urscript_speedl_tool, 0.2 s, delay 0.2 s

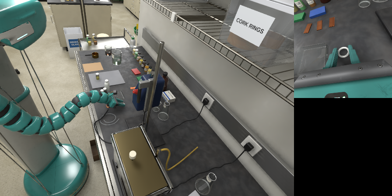R -81 869 856, 73 59 36, 45 0 -89, 32. Camera 1785, 8 68 73, 99 -12 0

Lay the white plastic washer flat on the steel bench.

speedl(in_tool([0.000, 0.000, 0.000, 0.00, 0.00, 0.00]), a=5)
rq_move(152)
